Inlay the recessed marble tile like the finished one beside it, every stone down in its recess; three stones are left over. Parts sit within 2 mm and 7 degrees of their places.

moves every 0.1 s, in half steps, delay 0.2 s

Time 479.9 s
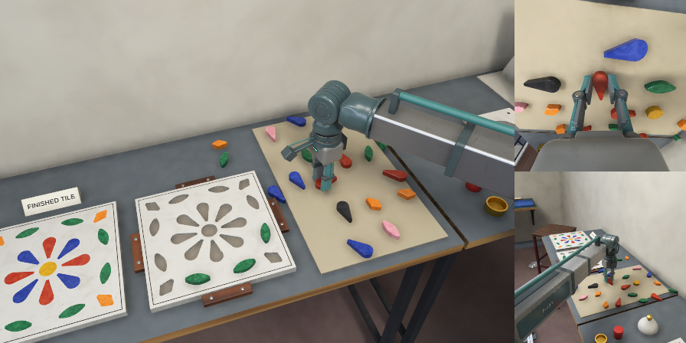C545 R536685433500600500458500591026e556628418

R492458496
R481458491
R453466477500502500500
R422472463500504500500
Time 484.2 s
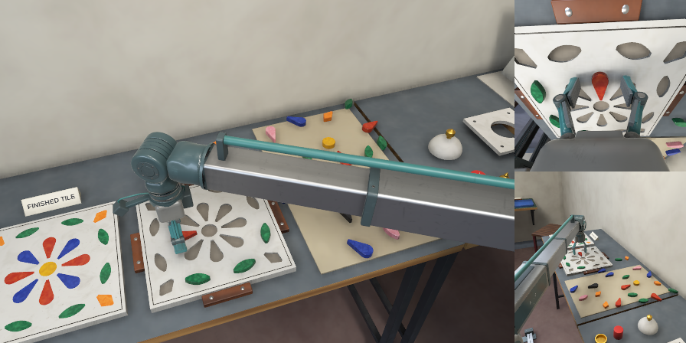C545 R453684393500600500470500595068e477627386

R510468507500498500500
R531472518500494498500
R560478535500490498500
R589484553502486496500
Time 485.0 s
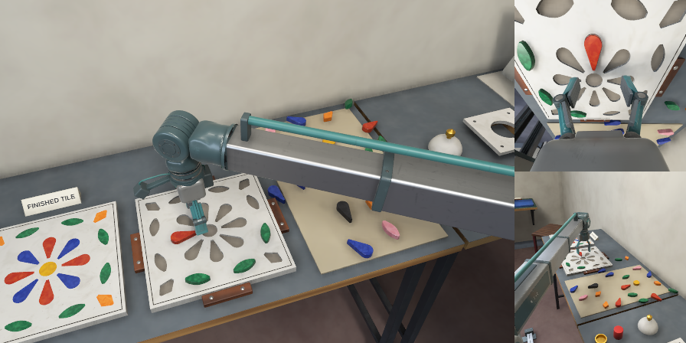C545 R472676404502600501460500592068e495621396

R635508578502478496500
R629510575502480496500
R616512567504482496500
R591514553504486496500
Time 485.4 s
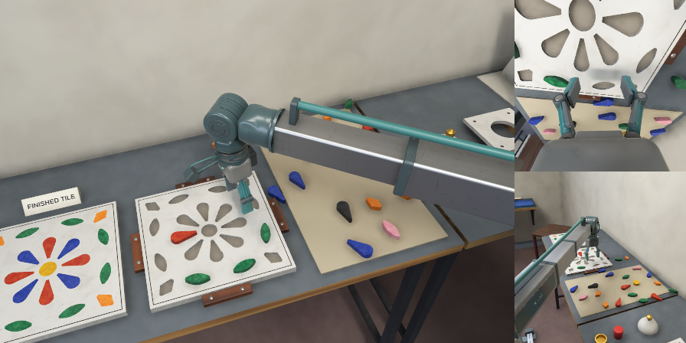C545 R492677416504600502450500587068e516622406

R562514536502490496500
R533512520
hold
hold
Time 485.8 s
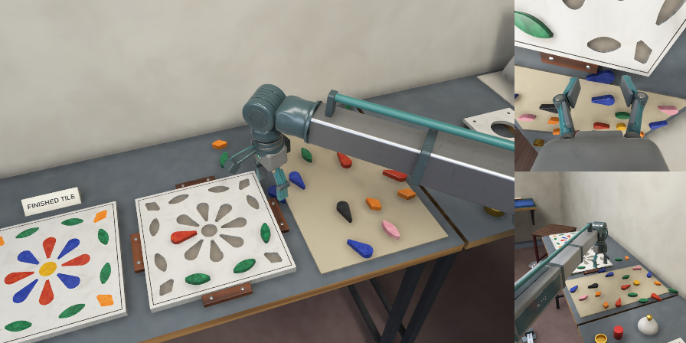C545 R507679425505600504443500582068e527624412

R500500500
R500500500
hold
R500502500
R500518500500498500500
R500532500
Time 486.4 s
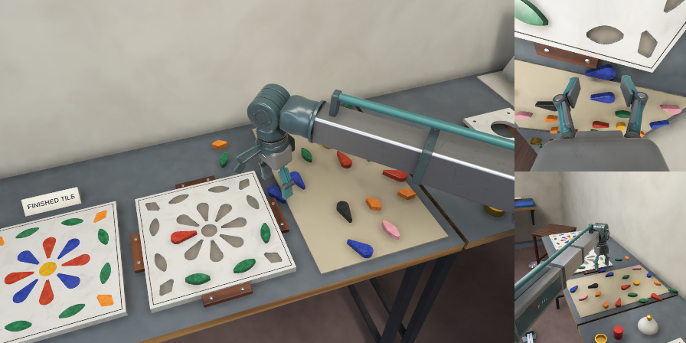C545 R508680426506600504443500582068e527624412

R500540500
R500534500500498500500
R500520500
hold
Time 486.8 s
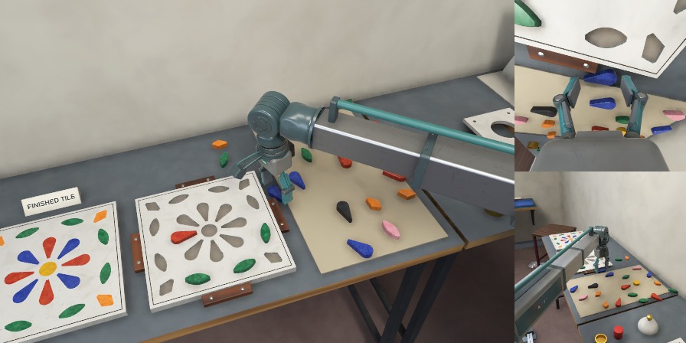C545 R508686426506600504442500582068e527629412

hold
hold
R500500500500500500479
hold
hold
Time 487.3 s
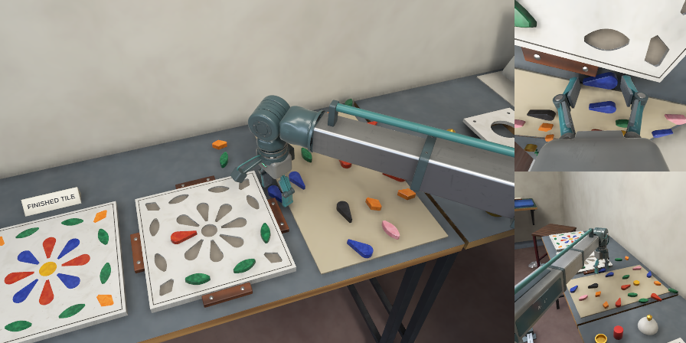C545 R508687426506600504442500581068e527630412

hold
hold
hold
R500498500
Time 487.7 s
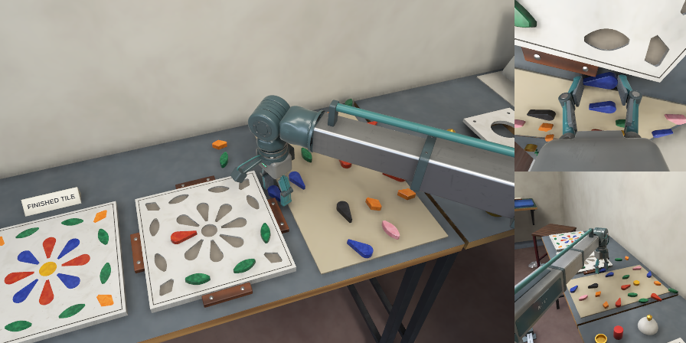C545 R508687426506600504442500581056e527630412

R500480500
R500462500
R496450498500504500500
R490450495500510500500
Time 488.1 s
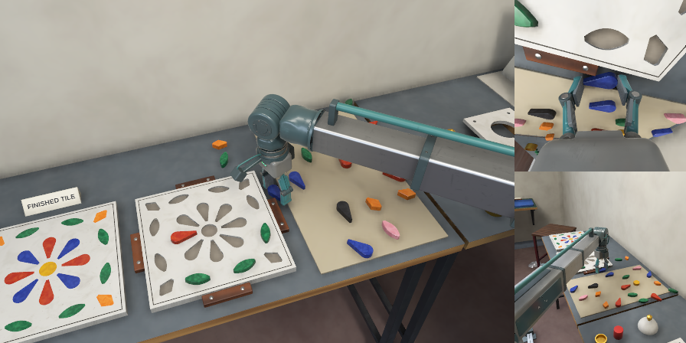C545 R508683426506600504442500581056e527628412

R473456488500526500500
R457466481500542500500
R440476471500560500500
R430488468500570500500
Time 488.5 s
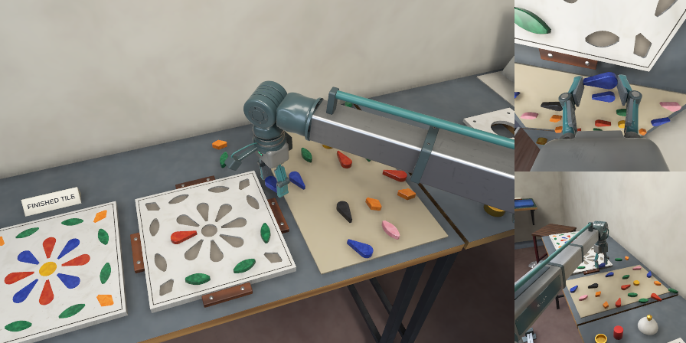C545 R505676424506600503452500588056e523621411

R424496466500576500500
R422502465500576500500
R422508465500576500500
R424512464500576500500
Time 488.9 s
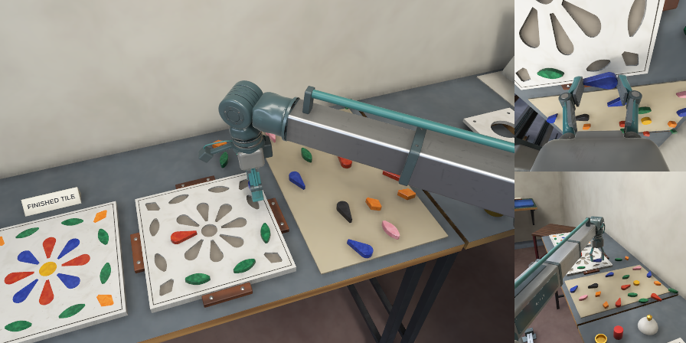C545 R492675418507600501493500600056e511619408

R428514466500572500500
R438516472500562502500
R455516479500544502500
R473516488500528502500
